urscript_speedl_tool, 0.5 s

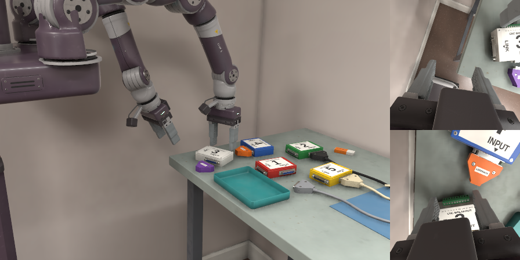R 93 431 1167, 0 100 2, 82 1 -57, 60. L -82 410 1173, 37 88 29, 64 -1 -77, 66. Camera 471, 0 31 95, 100 -1 0

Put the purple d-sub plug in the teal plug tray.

speedl(in_tool([-0.164, 0.021, -0.046, -0.02, 0.00, 0.33]), a=5) # right
rq_move(59) # right
speedl(in_tool([0.000, 0.000, 0.000, 0.00, 0.00, 0.00]), a=5) # left
rq_move(76) # left
